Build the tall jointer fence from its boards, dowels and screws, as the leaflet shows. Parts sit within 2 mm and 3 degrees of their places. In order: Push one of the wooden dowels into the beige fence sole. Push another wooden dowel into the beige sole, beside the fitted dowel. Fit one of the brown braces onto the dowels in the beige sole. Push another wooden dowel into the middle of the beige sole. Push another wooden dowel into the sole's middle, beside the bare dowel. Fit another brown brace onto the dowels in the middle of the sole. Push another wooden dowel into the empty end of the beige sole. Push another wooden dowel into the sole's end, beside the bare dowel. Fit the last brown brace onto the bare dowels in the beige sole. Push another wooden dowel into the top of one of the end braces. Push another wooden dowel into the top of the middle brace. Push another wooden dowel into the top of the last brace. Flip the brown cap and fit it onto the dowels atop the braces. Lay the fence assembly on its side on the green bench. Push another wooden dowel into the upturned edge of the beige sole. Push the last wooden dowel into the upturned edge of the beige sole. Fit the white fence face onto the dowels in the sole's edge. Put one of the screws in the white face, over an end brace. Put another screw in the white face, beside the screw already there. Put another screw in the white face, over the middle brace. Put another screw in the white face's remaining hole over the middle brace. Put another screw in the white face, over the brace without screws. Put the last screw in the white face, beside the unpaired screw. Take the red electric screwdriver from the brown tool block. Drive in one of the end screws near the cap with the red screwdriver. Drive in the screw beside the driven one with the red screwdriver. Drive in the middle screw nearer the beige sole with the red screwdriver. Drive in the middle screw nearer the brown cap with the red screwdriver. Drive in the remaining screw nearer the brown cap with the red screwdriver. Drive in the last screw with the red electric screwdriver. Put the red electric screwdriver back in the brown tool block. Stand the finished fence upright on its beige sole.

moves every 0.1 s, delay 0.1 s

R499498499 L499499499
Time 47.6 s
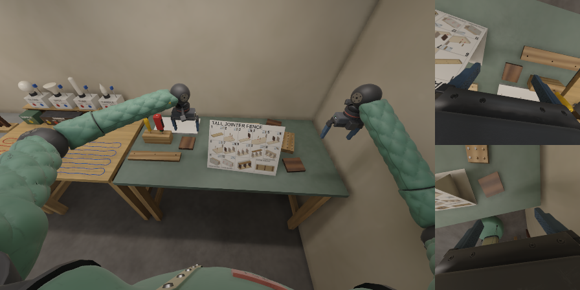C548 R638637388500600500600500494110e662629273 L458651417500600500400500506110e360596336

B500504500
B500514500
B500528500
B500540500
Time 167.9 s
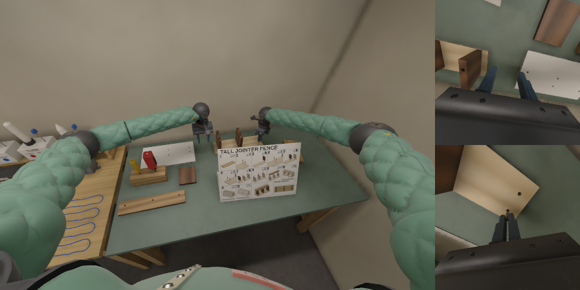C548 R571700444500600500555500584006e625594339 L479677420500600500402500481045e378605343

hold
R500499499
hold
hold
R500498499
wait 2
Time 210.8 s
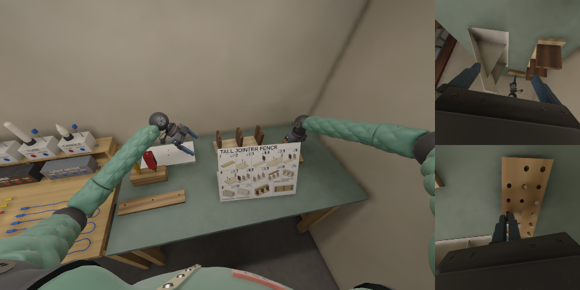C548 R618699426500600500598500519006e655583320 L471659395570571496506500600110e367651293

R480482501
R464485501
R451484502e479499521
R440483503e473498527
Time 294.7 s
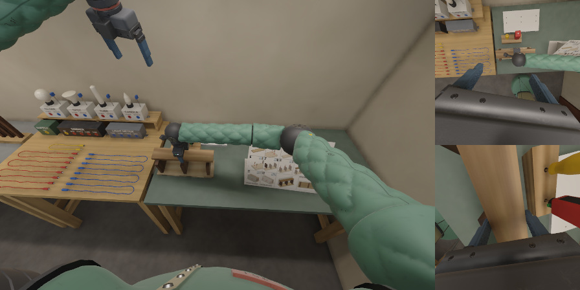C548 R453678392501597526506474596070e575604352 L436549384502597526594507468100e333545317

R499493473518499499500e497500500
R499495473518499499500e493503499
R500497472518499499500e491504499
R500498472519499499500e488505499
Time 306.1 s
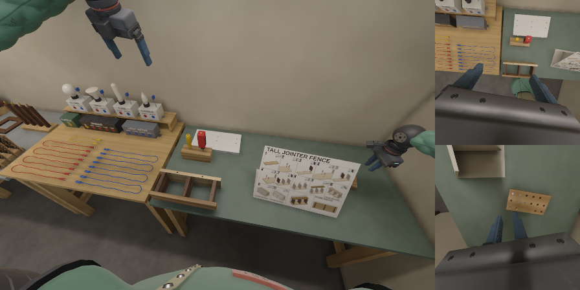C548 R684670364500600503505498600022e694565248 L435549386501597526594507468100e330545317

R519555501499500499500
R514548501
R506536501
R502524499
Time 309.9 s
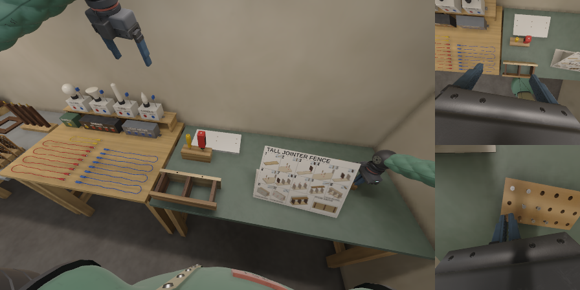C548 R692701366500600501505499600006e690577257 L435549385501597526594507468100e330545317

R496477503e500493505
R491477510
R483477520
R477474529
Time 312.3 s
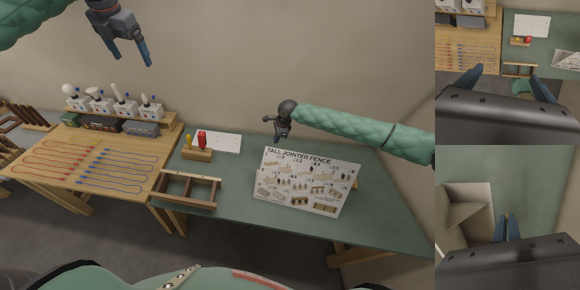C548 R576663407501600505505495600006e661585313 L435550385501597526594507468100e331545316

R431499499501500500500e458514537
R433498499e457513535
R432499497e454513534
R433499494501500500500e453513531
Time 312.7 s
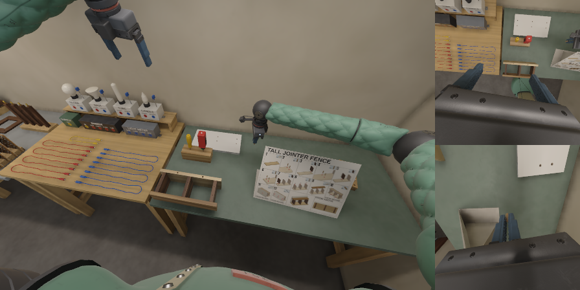C548 R548663407502600506505494600006e647589327 L435550385501597526594507468100e331545316

R434501488e454513528
R436502482e456513524
R440504474e458514520
R442505467501500500500
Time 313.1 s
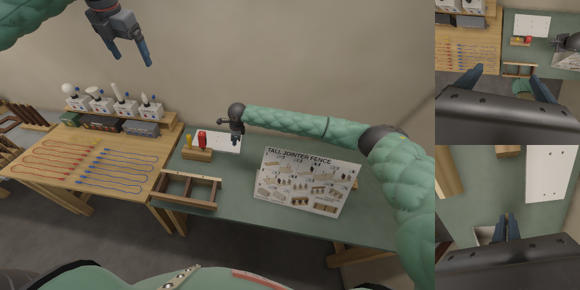C548 R520664403502600507505493600006e629594338 L435550385502597526594507468100e332545316

R447507458
R452508452
R459509449501500501500
R460510447e471518505
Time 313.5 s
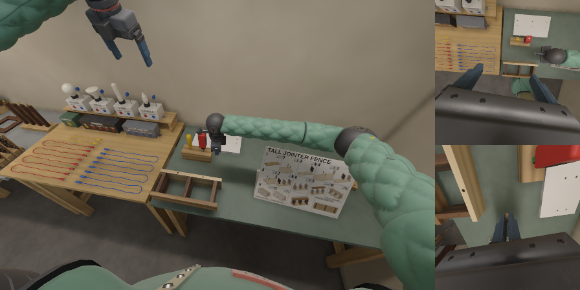C548 R498668387502600508505492600006e616601343 L436550384502597526594507468100e332545317

R467510453
R472511461
R483514476500500500500
R491517487
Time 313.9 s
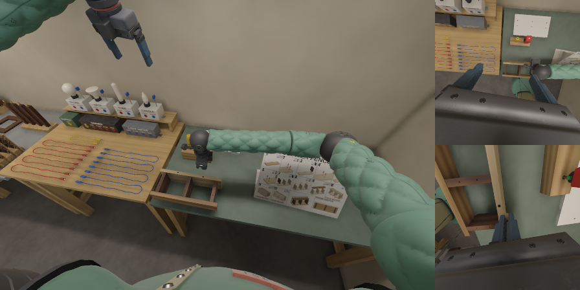C548 R483672368502600509505491599006e607607344 L436550385502597526594507468100e333545317

R499511496
hold
hold
hold
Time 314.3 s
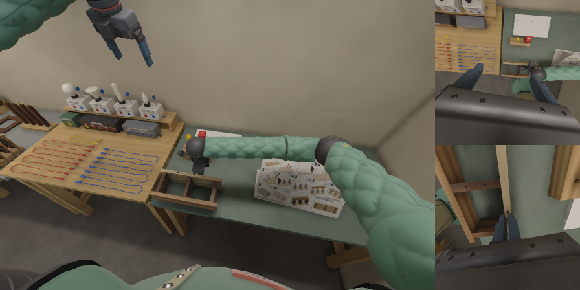C548 R480677365502600509505491599006e604611343 L436550385501597526594507468100e333545317

hold
hold
R502499499
hold
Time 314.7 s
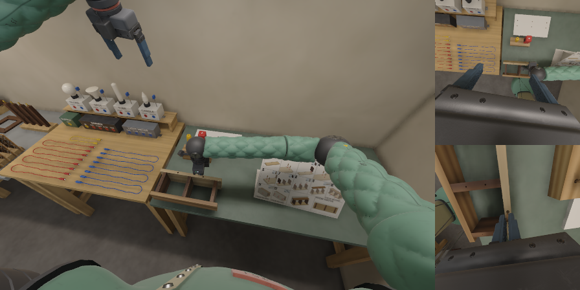C548 R480677365502600509505491599006e604611343 L436550385502597526594507468100e333545317

R502500499
hold
hold
R501498499
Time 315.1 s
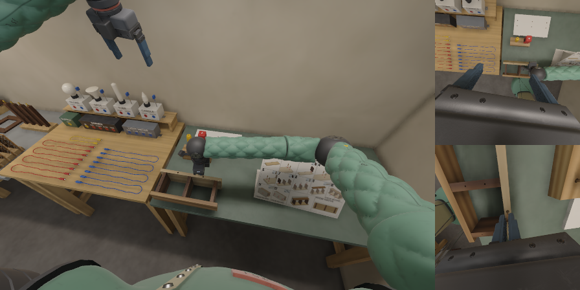C548 R481677365502600509505491599006e604611343 L436550385501597526594507468100e333545317

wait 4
R502504499
R503509499
R503510499
R502509500
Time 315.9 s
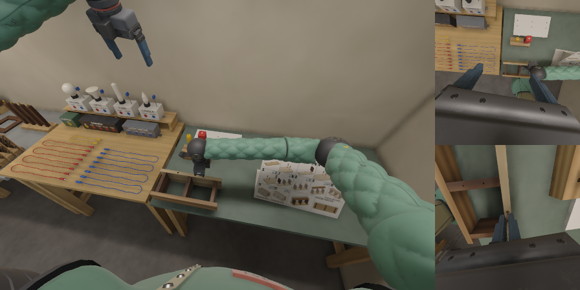C548 R481680365502600509505491599006e605612342 L436550385502597526594507468100e333545317

R501508500
R500507500
hold
R501501499
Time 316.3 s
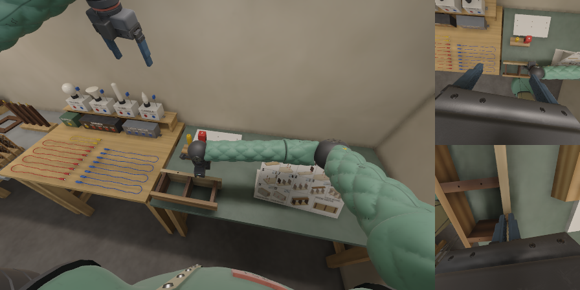C548 R481683365502600509505491599006e604614342 L436550385502597526594507468100e333545317

hold
hold
R501503499
R501505500500500500510
R501505500500500500507
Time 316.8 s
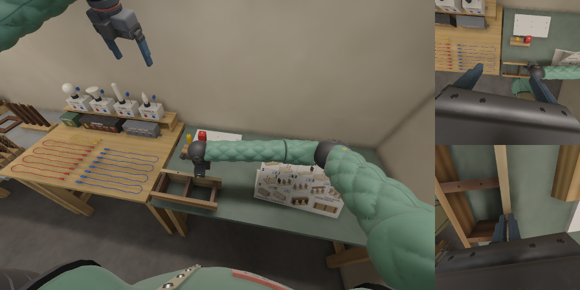C548 R481684365502600509505491599006e604614342 L436550385502597526594507468100e333545317

hold
hold
R501498499
R502493497
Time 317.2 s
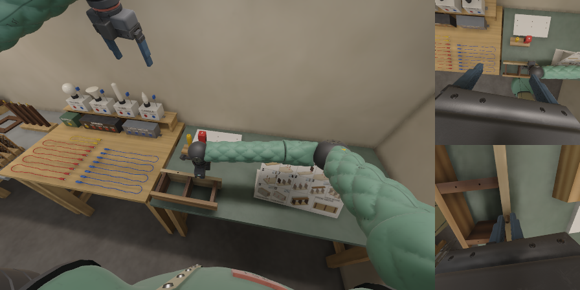C548 R481685366502600508505491600013e604614341 L436550385502597526594507468100e333545317

R502488497
R502486497
R502487498
R501492498
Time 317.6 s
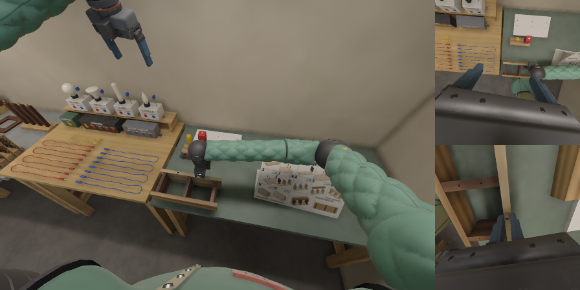C548 R482682365502600509505491599013e605613342 L436550385501597526594507468100e333545317

hold
hold
R501498500500500500487
R501498499
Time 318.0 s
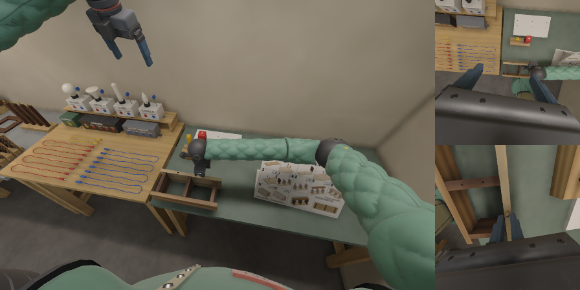C548 R482680365502600509505491599013e605612342 L436550385502597526594507468100e333545317

hold
hold
R501502499
R501508500
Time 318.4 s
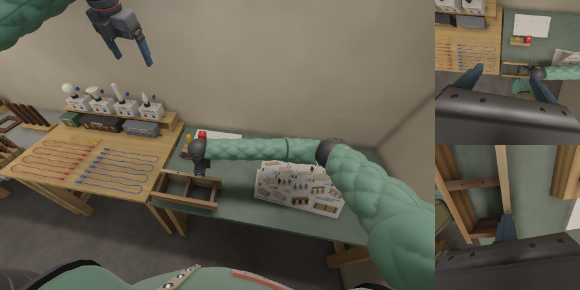C548 R482680365502600509505491599000e605612342 L436550385501597526594507468100e333545317

R501512500
R501513500
R501517501e495505499
R502521501
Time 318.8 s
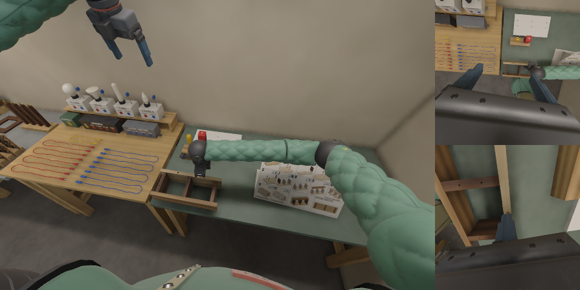C548 R481683366502600509505491599000e604614342 L436550385501597526594507468100e332545318

R502520501
R502518501
hold
hold
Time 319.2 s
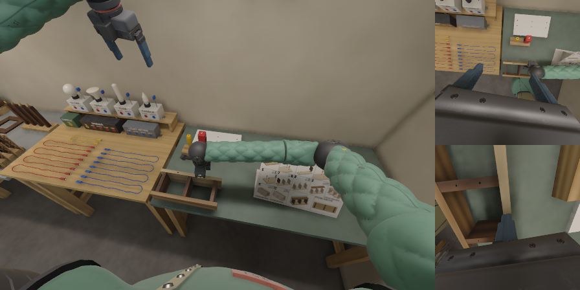C547 R481685367501600509505491599000e604614343 L435550386501597526594507468100e332546319

hold
hold
R501505498
R502493497500500500510
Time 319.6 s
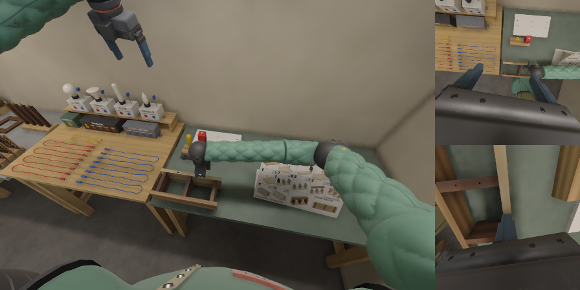C548 R481685367502600509505491599000e604614343 L435550386502597526594507468100e332546319

R510476498500500500507
R520459497500500500510
R534450497
R544448497500500500513e539468497
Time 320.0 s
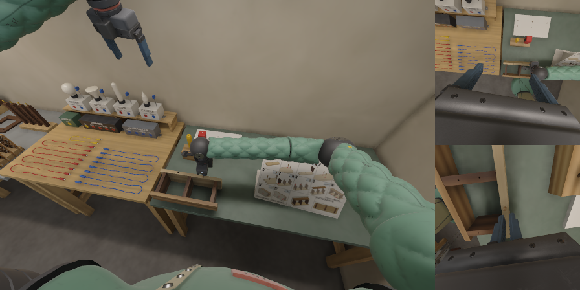C548 R486677365502600508505492600004e609610341 L436550385502597526594507468100e333545316

R548447499
R548449500499500500505
R548453501
R550454502499500500500
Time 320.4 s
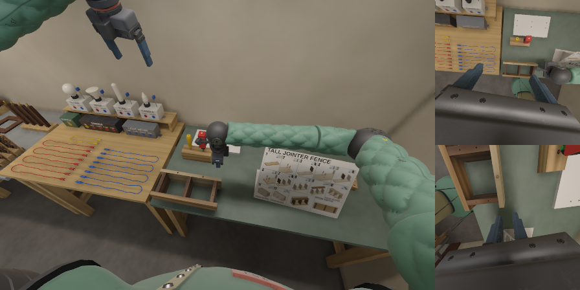C548 R504656365502600508505492600022e627597339 L436549385501597526594507468100e332545317

R554457501
R558461500499500500500
R563467500e548474467
R565474500499500500500e547476463
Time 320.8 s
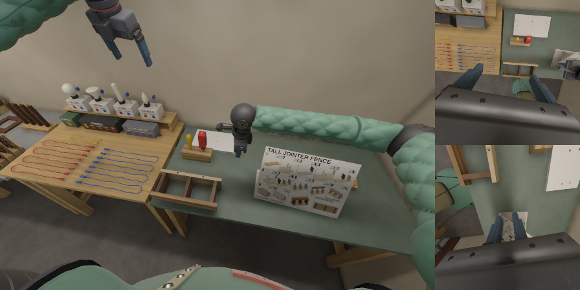C548 R529636366501600507505493600022e652582324 L435550385502597526594507468100e332545317

R567481500e545481458
R568487501499500500500e542484455
R568493501e539486453
R570497502499500500500e535487452
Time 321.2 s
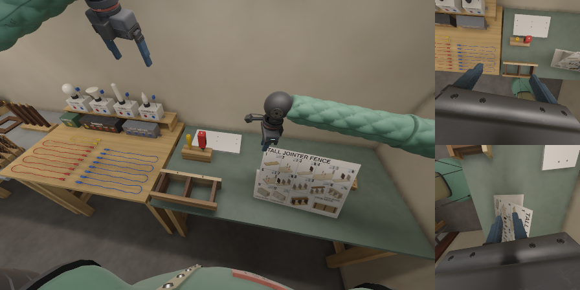C548 R556629367501600506505494600022e671574305 L435550385501597526594507468100e331545317

R570499501e532488451
R568499501
R569499501
R570499501499500500500
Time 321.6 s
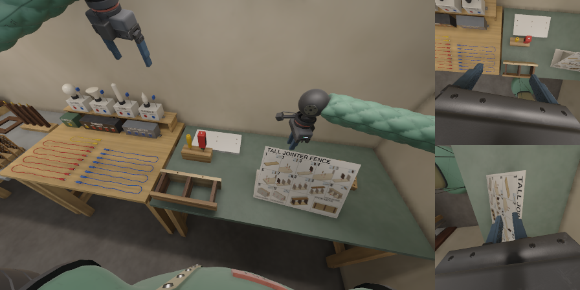C548 R585629368501600505505495600022e684569282 L435550385501597526594507468100e331545317

R568499501
R569499501
R568501501499500499500e512489467
R568503501e509491471
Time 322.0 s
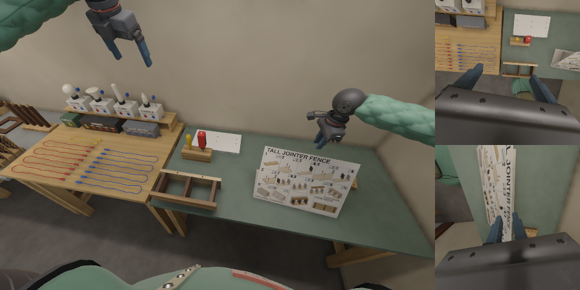C548 R610629369500600504505496600022e690566268 L435550385501597526594507468100e331546317

R566508501e506493477
R565514501
R563523501500500500500
R560530500499500500500
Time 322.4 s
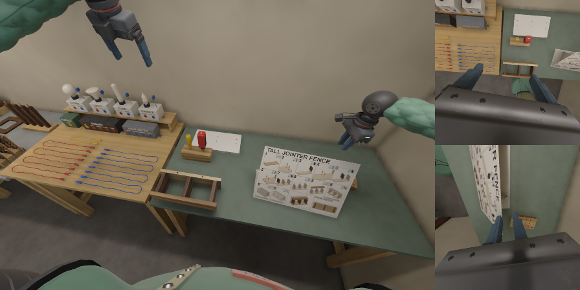C548 R638633370500600503505497600022e693561255 L435550385501597526594507468100e331546317

R555537501
R551543501
R545548501
R543551500500500499500
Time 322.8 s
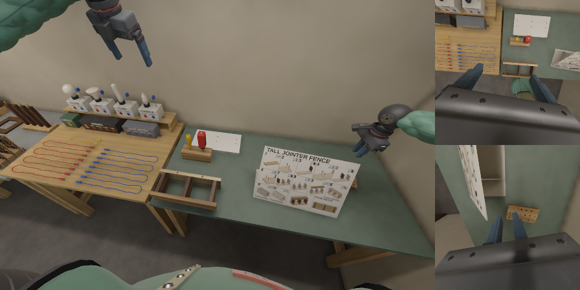C548 R662649371500600502505498600022e694563250 L435550386501597526594507468100e330546318

R540552500499500499500
R540553500e495515519
R538553501500500500500
R538550502
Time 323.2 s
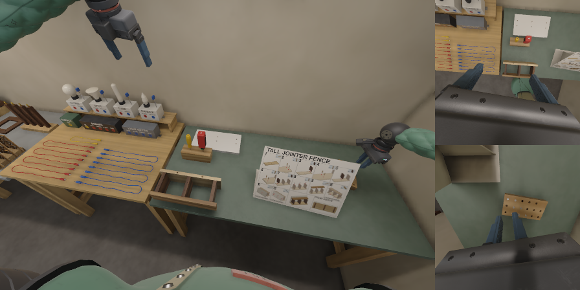C548 R681671371500600500505500600022e693568254 L435549385501597526594507468100e330545317

R532547500
R523542500
R511532500500500499500
R503523499
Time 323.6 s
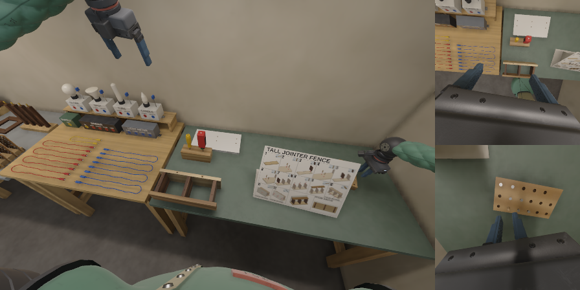C548 R695693372500600500505500600022e690576261 L435549385501597526594507468100e330545317

R499511499
R499503499
hold
hold
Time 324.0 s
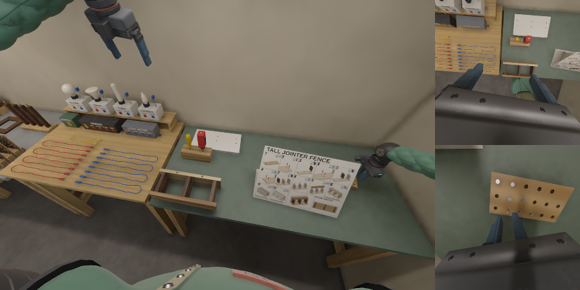C548 R696698372500600500505500600022e689578262 L434549385501597526594507468100e330545317

hold
hold
R498498499
R497497499
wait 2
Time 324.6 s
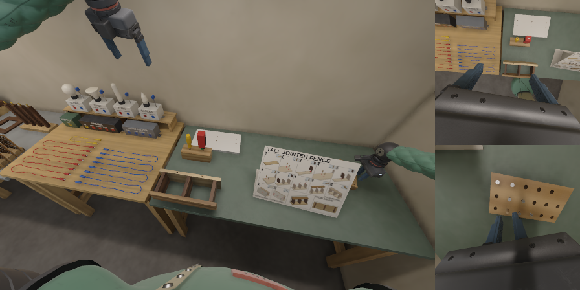C548 R695698372500600500505500600022e689577262 L435549385501597526594507468100e330545317

hold
R499504500
R498510500
R497512500
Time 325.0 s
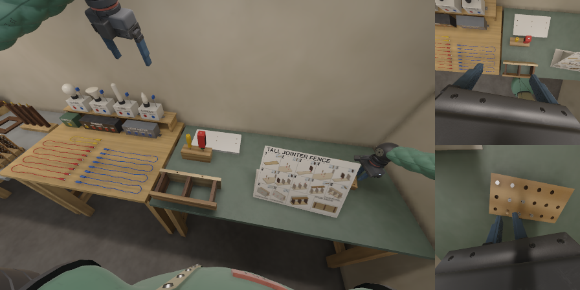C548 R695699372500600500505500600022e689578263 L435549385501597526594507468100e330545317

R498510500
R499509500
R499508499
R499504498
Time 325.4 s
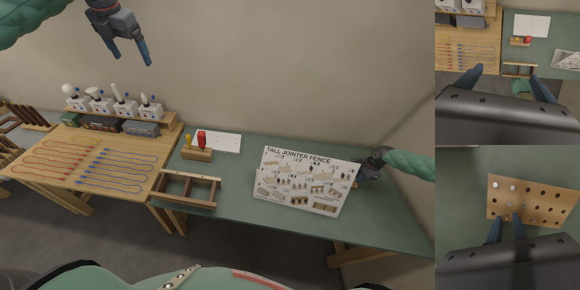C548 R695705372500600500505500600022e688581264 L435549385501597526594507468100e330545317

R499500498
hold
R499498499500500500478
hold
hold
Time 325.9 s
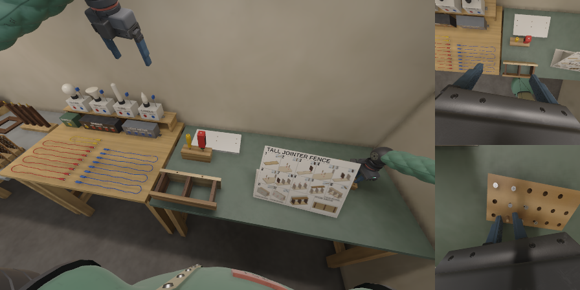C548 R695706372500600500505500600022e688582265 L435549385501597526594507468100e330545317

hold
hold
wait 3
R499489499
R499481499e500494504
